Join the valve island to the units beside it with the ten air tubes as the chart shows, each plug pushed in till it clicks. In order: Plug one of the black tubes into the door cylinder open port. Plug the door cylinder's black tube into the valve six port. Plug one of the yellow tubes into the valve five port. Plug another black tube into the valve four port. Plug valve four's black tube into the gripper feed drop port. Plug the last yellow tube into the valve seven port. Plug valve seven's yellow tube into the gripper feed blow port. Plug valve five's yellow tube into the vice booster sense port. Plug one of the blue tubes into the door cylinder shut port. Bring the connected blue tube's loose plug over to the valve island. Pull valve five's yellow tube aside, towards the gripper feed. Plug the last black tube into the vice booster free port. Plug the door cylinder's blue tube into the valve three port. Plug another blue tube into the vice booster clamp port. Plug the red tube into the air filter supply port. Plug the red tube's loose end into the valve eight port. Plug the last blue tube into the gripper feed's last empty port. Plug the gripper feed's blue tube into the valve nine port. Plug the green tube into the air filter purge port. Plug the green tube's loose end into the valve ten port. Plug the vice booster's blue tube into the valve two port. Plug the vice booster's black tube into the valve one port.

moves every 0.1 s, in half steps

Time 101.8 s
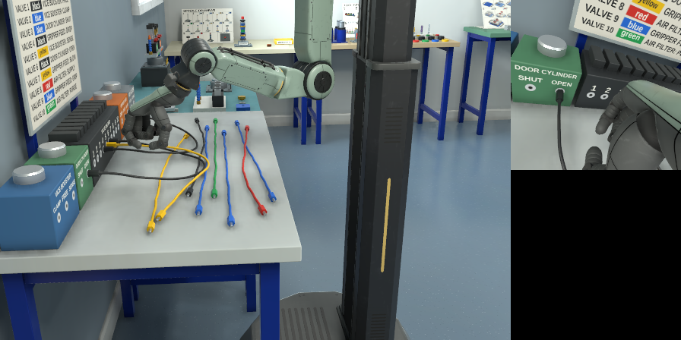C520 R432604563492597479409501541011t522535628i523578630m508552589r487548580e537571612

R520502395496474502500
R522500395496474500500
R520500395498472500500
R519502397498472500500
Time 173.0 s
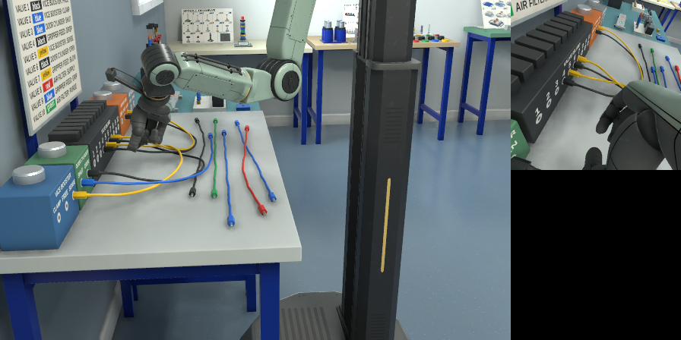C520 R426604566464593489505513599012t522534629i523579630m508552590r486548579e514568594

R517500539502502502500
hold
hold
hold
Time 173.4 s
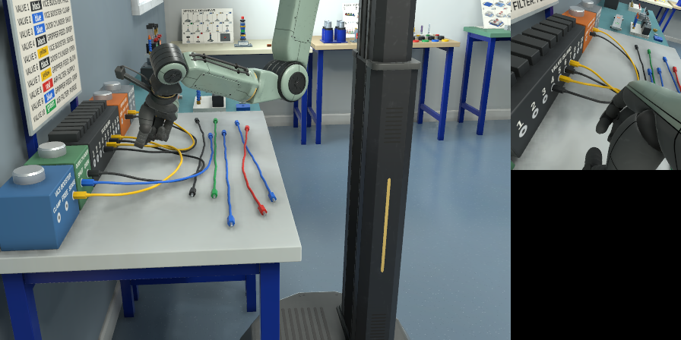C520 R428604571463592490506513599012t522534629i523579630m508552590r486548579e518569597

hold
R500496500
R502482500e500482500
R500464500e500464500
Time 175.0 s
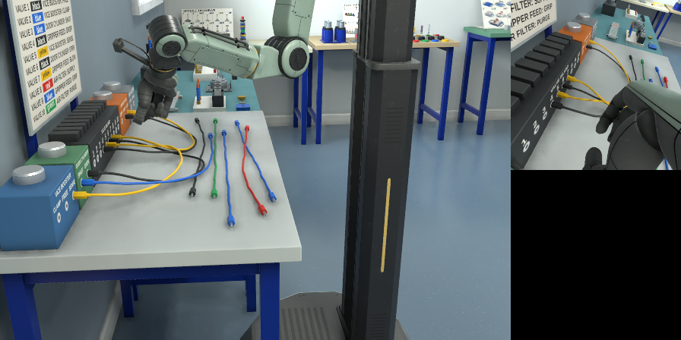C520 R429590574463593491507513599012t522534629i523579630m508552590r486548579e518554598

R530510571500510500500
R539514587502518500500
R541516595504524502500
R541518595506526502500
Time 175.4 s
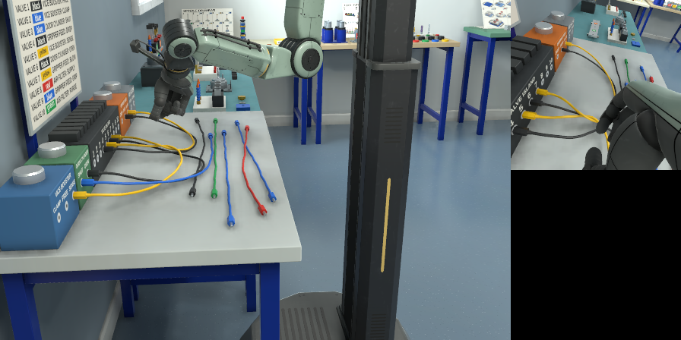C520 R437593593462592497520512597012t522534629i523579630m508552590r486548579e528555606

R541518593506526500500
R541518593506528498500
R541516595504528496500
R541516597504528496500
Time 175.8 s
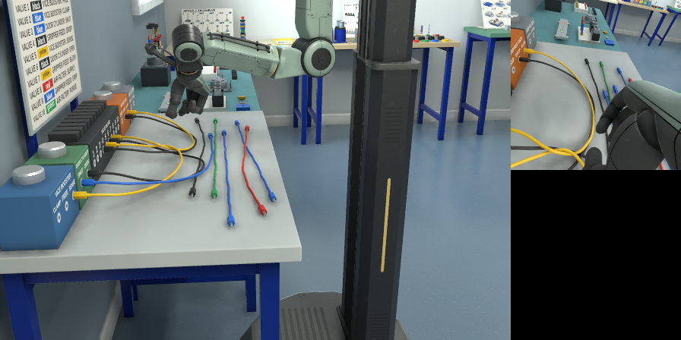C520 R446597615464593507540509591012t522534629i523579630m508552590r486548579e537556611

R539516595506530496500
R539518595506532494500
R539518595506532492500
R539518595506532490500
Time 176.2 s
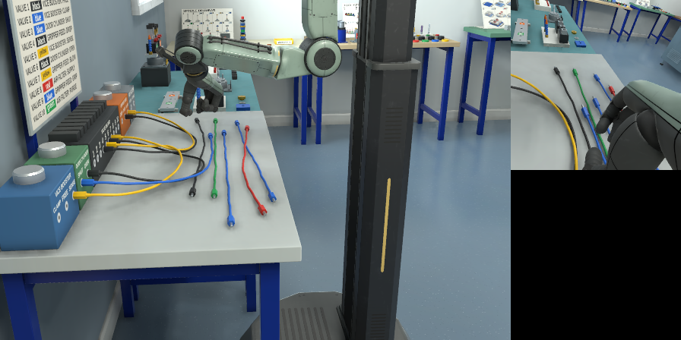C520 R456601636471594517560504580012t522534629i523579630m508552590r486548579e542556611

R539518593504532488500
R537522591504534488500
R531530581504534486500
R524538565502530486500
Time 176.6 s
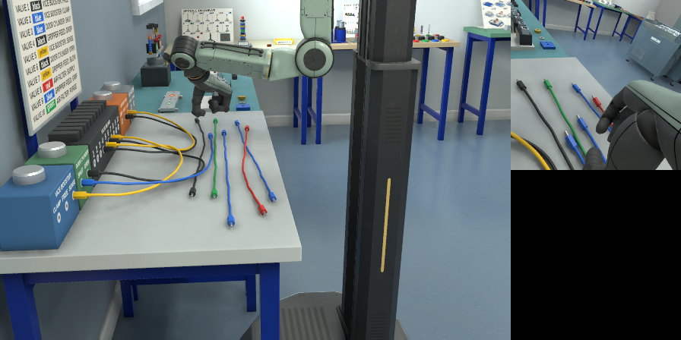C520 R463606653483596523576498565012t522534629i523579630m508552590r486548579e538556610

R515544545500522488500
R509548528
R508538514502504498500
R504518504
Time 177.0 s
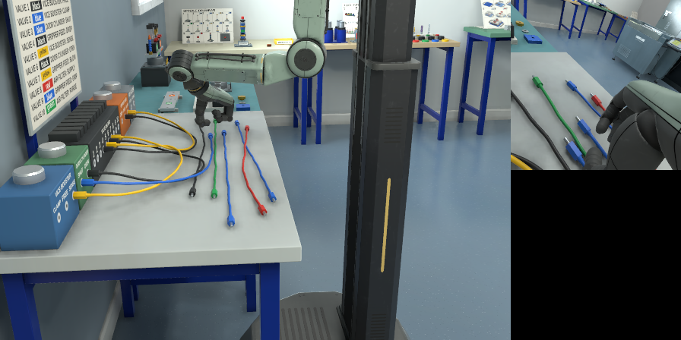C520 R466616661491596525582494557012t522534629i523579630m508552590r486548579e533556610

hold
hold
hold
hold
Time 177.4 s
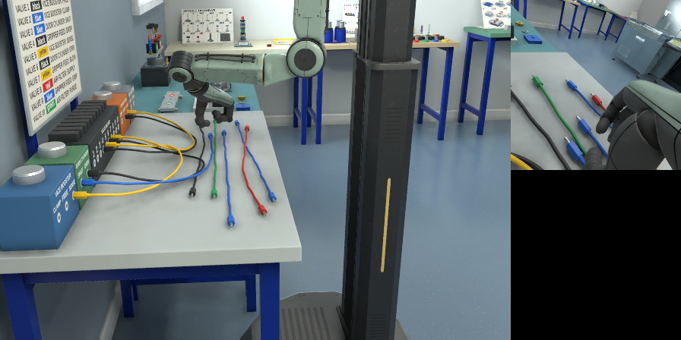C520 R466616661490596525582493557012t522534629i523579630m508552590r486548579e533556610

R494516510498508502500
R487532516496518506500
R485536516496518508500
R488536512496516508500
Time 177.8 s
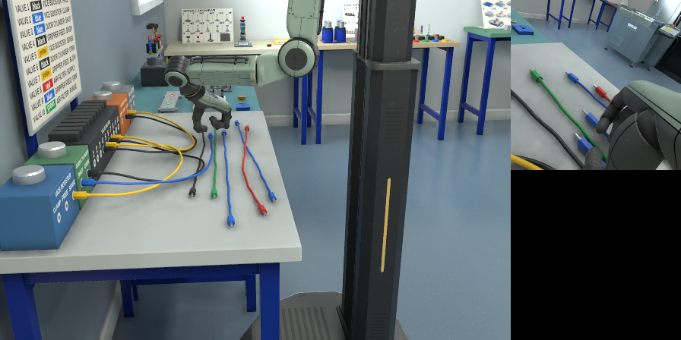C520 R464622663489597524588499547012t522534629i523579630m508552590r486548579e528556612

R496532508
R500524502
R500512500
R500504500
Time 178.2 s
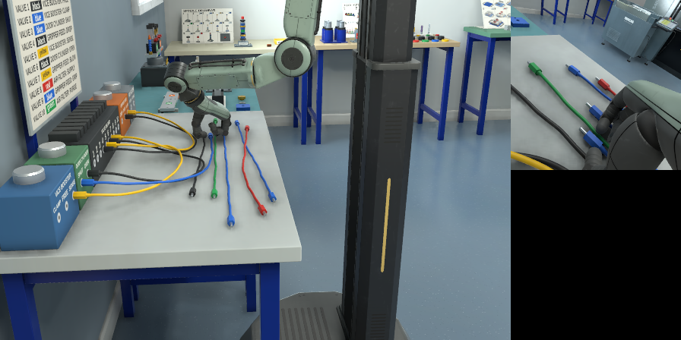C520 R463626664488597523589500545012t522534629i523579630m508552590r486548579e526555612

R500502500
Rt500502500i500499500
Rt500505500i500495500
hold
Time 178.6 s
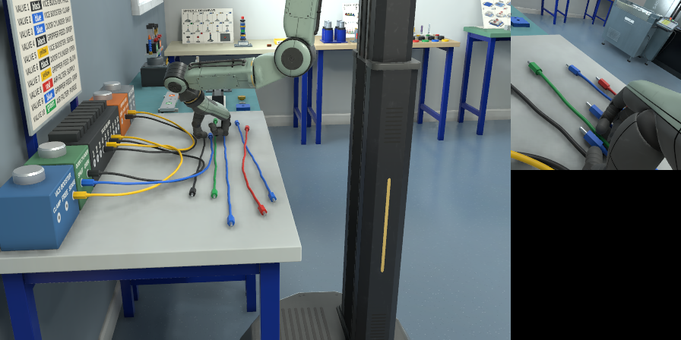C520 R463627664488597523589500545008t522537629i523577630m508552590r486548579e526555612

Ri500495500
Ri500495500
Ri500495500
Rt500501500i500495500
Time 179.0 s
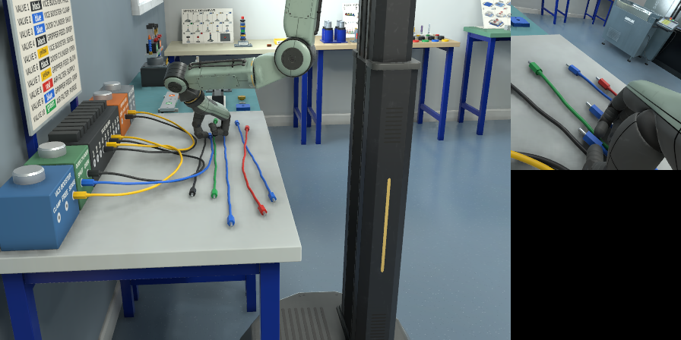C520 R463627664488597523589500545003t522539629i524571631m508552590r486548579e526555612

Rt500502500i500495500
Rt501500500i500498500
Rt501502499i501497499m500500499
Rt501505498i501495498m500500497r500501497
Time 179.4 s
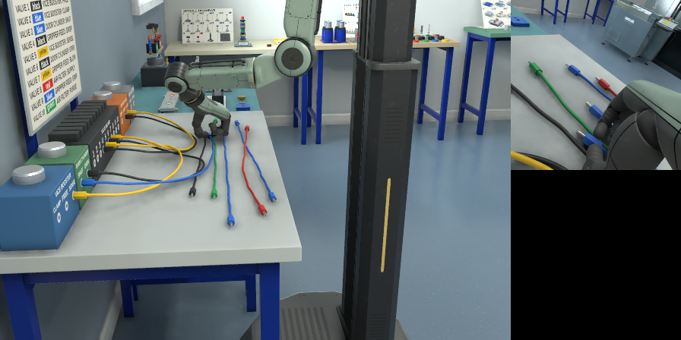C520 R463627664488597523589500545002t522539629i525569631m508552589r486548579e526555612

Rt500507497i501494497m500500496r500500496
R500498500i501494497m500500496
R500486500m500500496r500500497
R500470500t501507497i501494497m500500496r500500497
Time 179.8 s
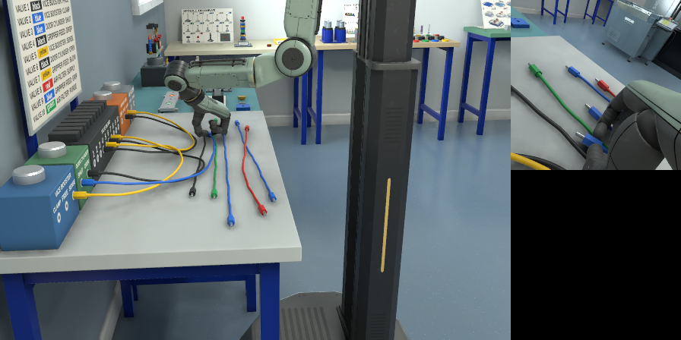C520 R463624664488597523589500545001t522540629i525568631m508552584r486549575e526555612

R500456500m500500496r500500497
R500452502m500500496r500501497
R500470502m500500496r500501497
R500490500
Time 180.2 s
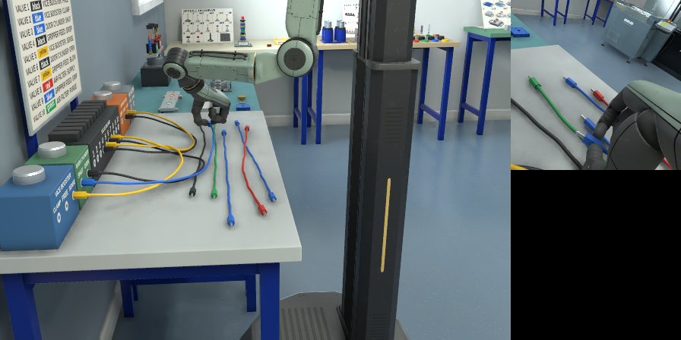C520 R463617664488597523589500545001t523540629i524568631m508553579r486549571e527556612

Rm500501497r500501497
hold
hold
Rm500501499r500502499
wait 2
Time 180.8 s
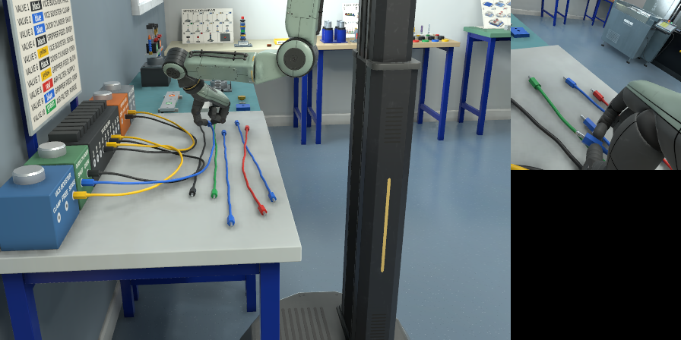C520 R463617664488597523589500545002t523540629i524568631m508554576r486552568e527556612

hold
hold
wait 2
R494472490500494500500t501512495i502489494m500499501r500499501
R487444482502486500500t502519491i504483490
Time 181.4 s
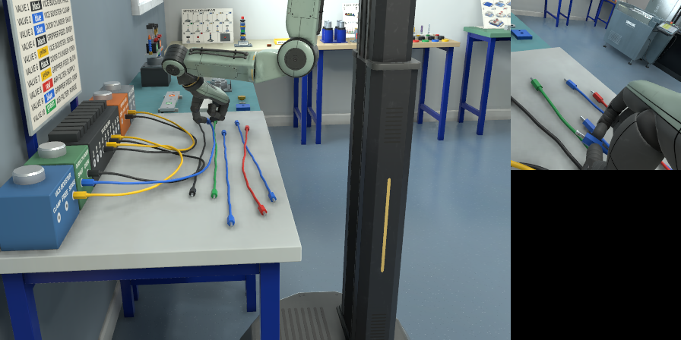C520 R462612663487597523588500548002t523540629i524568631m508554576r486552568e528556612

R485430475504476504500t502521489i504481488
R487428474506470506500t502522488i504480487r500500499
R487426474508466506500m500501499
R485426473508466506500
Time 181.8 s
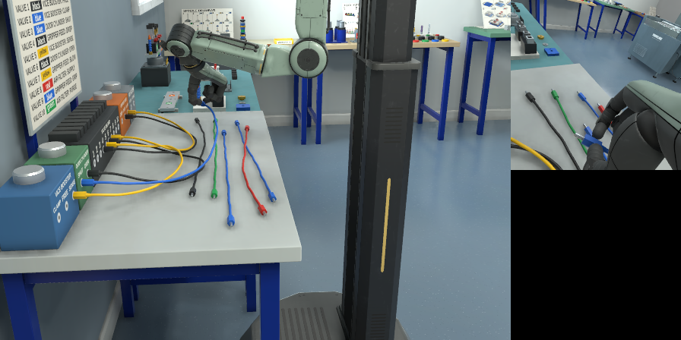C520 R459596657478595523574501567001t522540629i525568631m508554576r486551568e534556610

R483424473510466504500
R481426471512466504500
R477432461512466504500
R470440449512466502500
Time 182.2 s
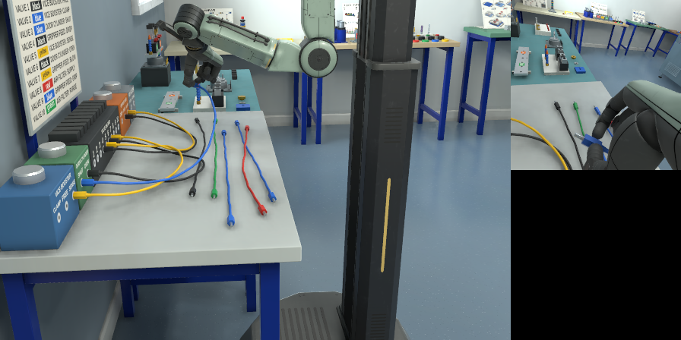C520 R454581649469592524555496583001t522541629i526568631m508554576r486551567e540556610

R462454433512466500500
R455470420510466500500
R451482414508468500500
R449490412504470498500
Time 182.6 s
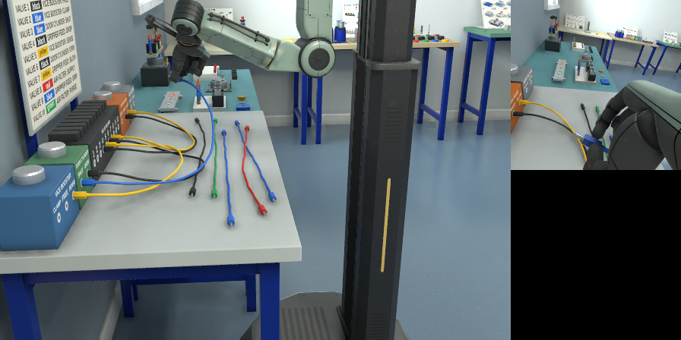C520 R444574632464590523534489594001t522541629i526568631m508554576r486551567e537556611

R449496412504470496500
R449500410504472494500
R449506410502474492500
R447512412502476490500
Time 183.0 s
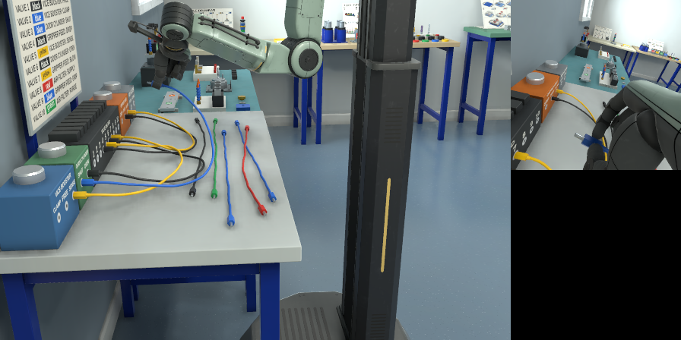C520 R433575613465591520514484598001t522541629i526568631m508554576r486551567e528556607

R447524414502480488500
R449538420502484486500
R456558438503490480500t504522488
R463576457505494478500
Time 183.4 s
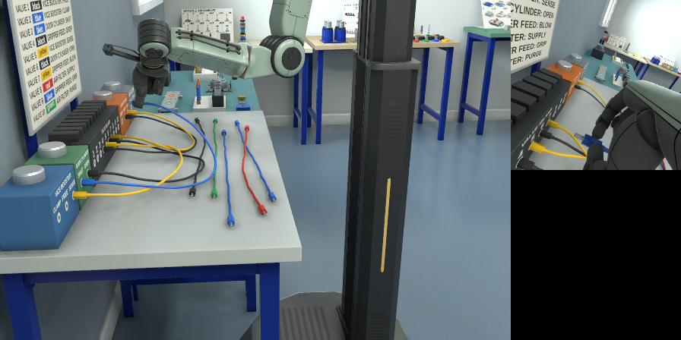C520 R423585597475595520502480598001t522541629i526568631m508554576r486551567e516553599

R469590471505490482500
R475594479504482490500
R479588481504478496500
R483578483502478498500
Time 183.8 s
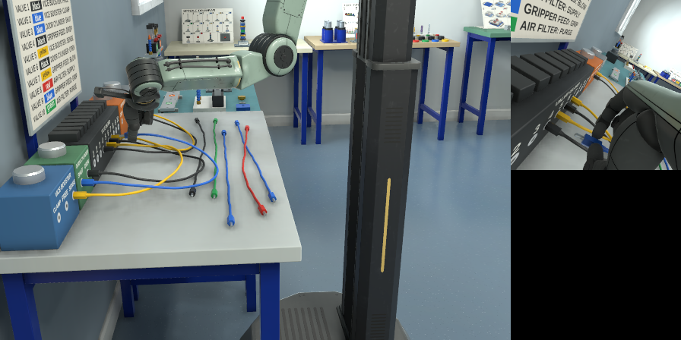C520 R417605592479595522489475596001t522541629i526568631m508554576r486551567e510552596

R484566487500486500500
R488552490500494502500
R492530494
hold
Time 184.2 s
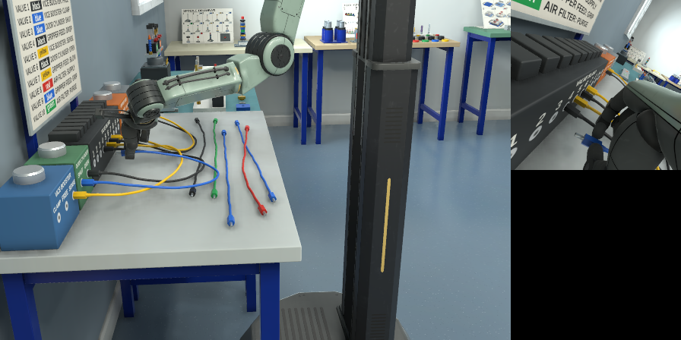C520 R415614591478595522484475595001t522541629i526568632m508554576r486551567e508551594

hold
hold
R484500499500506502500
R468502499500514502500
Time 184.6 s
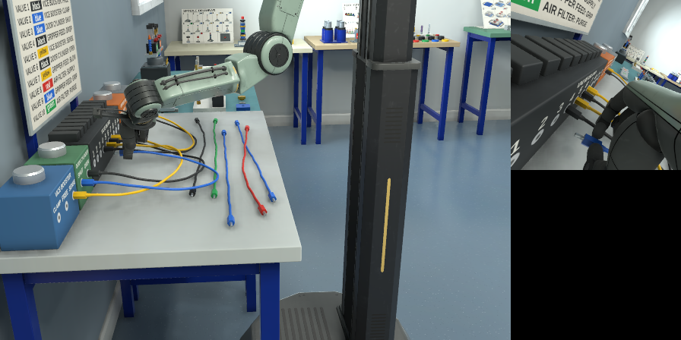C520 R413614591477595522488475596001t522541629i526568632m508554576r486551567e507551593

R464502497500516502500
R472500497500514502500
R486498500500508502500
hold
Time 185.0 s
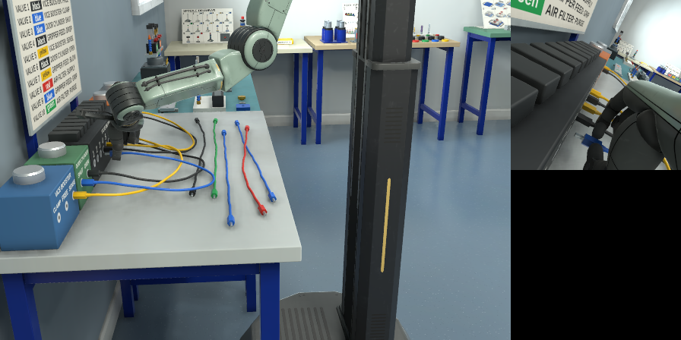C520 R408615590478595524496475597001t522541629i526568632m508554576r486551567e498547589

hold
hold
hold
R490502498t505522487i503480487
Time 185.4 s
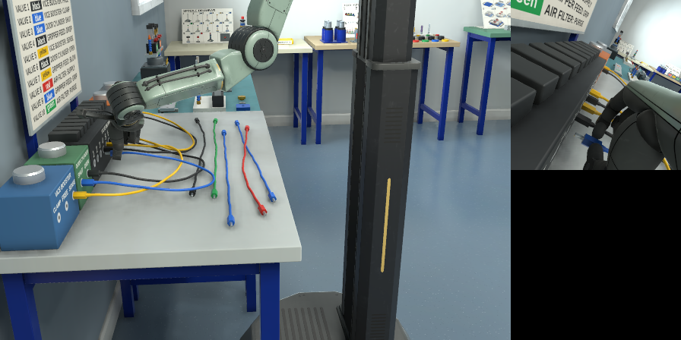C520 R408615590478595524496475597001t522541629i526568632m508554576r486551567e498547589

R484502497
R484500499
R488500500
R488498500
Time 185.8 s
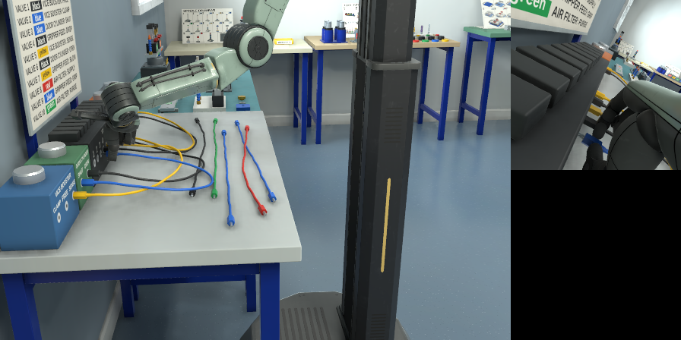C520 R405615590478595524496474597001t522541629i525568632m508554576r486551567e495545588

R484498497
R484498497
hold
R486500498
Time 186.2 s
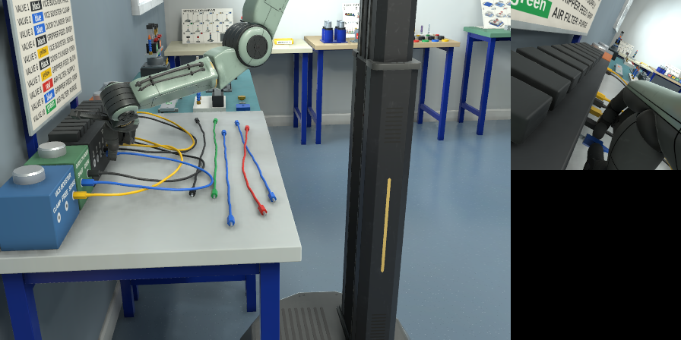C520 R405615590478595524496474597001t521541629i525569632m508554576r486551567e494545587

hold
hold
hold
hold
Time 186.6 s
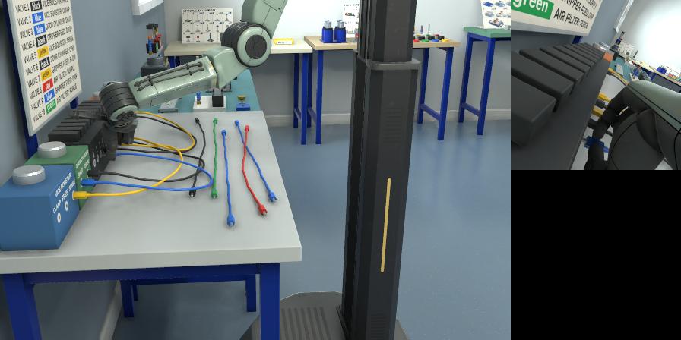C520 R404615590478595524496475597001t521542629i525568632m508554576r486551567e494544587

hold
R508500498
R520500499
R520500501
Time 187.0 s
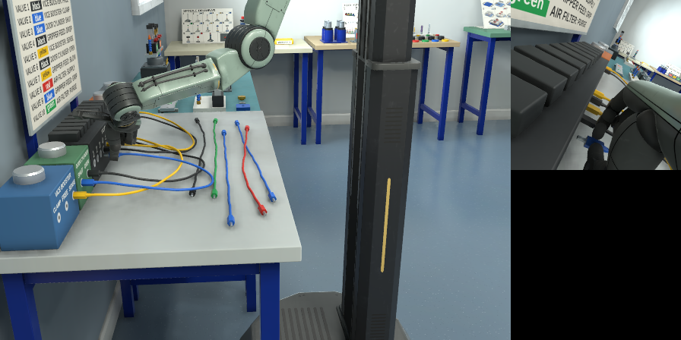C520 R407615590478595524496475597001t521541629i525568632m508554576r486551567e496546588

hold
hold
hold
R490500502
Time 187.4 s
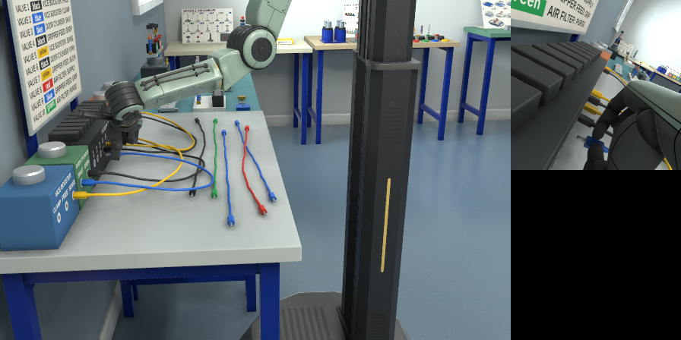C520 R407615590478595524496475597001t521541629i525568632m508554576r486551567e497546589

R484498501t506522488i504479486
R484496501
R488498500
R488498500
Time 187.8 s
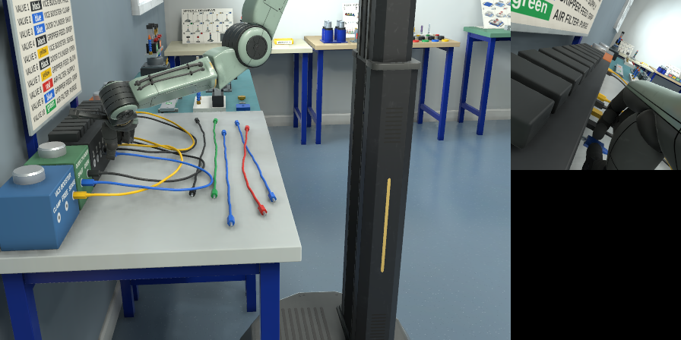C520 R404614590478595524496475597001t523541630i524568632m508554576r486551567e494545588

R484500499
hold
hold
hold
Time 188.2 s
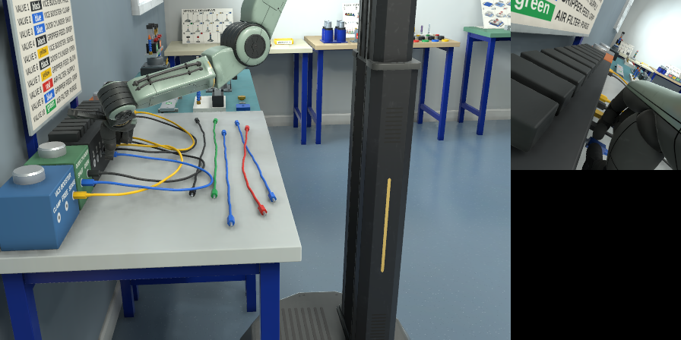C520 R403614591478595524496475597001t523541630i524568632m508554576r486551567e493544587

R492498498
hold
hold
hold
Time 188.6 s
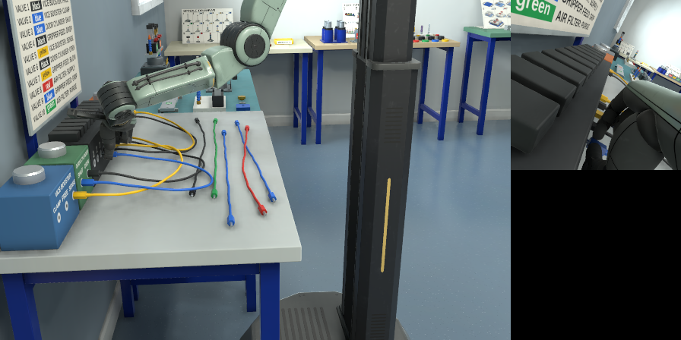C520 R403614591478595524496475597001t523541630i524568632m508554576r486551567e493544587

R516498499
R538498499
R550502504
R548500504t503524485i504481488
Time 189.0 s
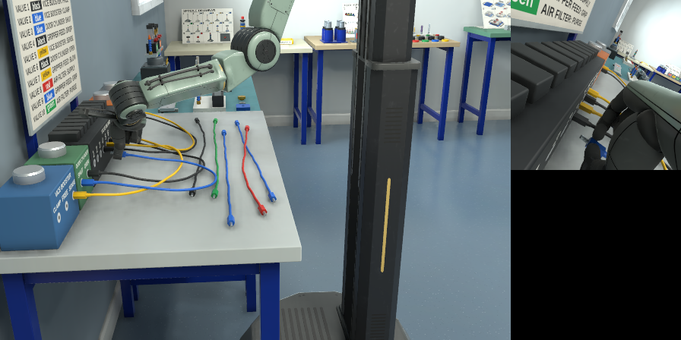C520 R411614591478595524496475597001t524539632i525565630m508554576r486551567e500547590

R530500501
Rt503526483i503486493
R498502500500502498500
hold
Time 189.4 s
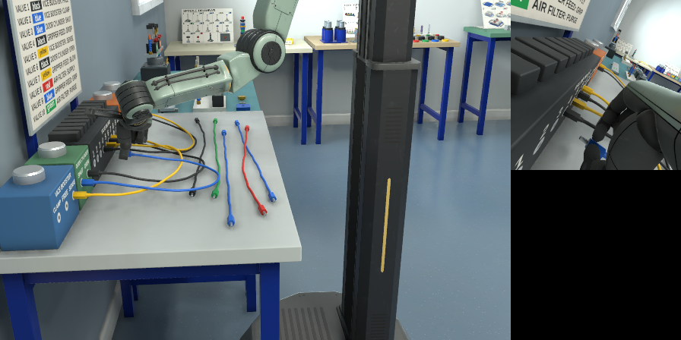C520 R413614591478595524497475597001t525539632i525563628m508554576r486551567e503549591

hold
hold
hold
Rt502526482i502487495
